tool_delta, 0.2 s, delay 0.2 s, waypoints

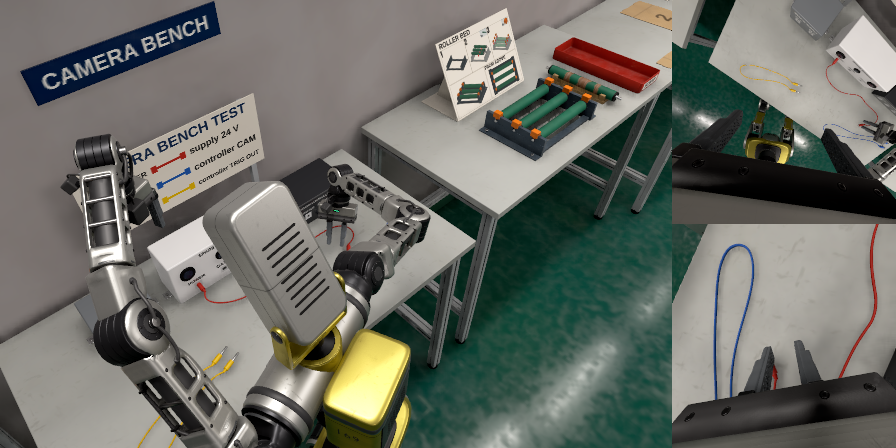R -45 1216 1099, -10 90 -41, -97 0 23, 30. L -399 736 674, 0 100 0, 43 0 90, 110. Base. Camera 1281, -3 72 69, 100 4 0

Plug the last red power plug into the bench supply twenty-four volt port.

R482477497507499485500 L500500500 B500500500
